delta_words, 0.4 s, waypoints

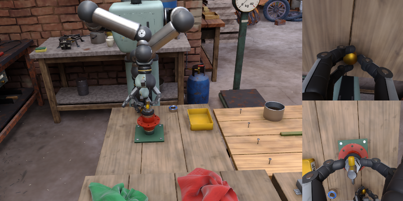R -48 589 1049, 1 96 -28, -100 1 0, 27, tips 0 -24 129, 23 102 129, 0 22 131, -23 102 129. L -89 745 1281, 1 100 1, -100 1 -5, 27, tips 0 18 146, 23 -3 143, 0 -26 148, -23 -4 143. Base. Camera 1544, -2 47 88, 100 5 0

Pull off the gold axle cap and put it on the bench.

R down 14 away 1 close 11t500504500i500501500m500492500r500501500 L right 1 tipaway 0 open 11t500508499i500488501m500493499r500488501 B500500500
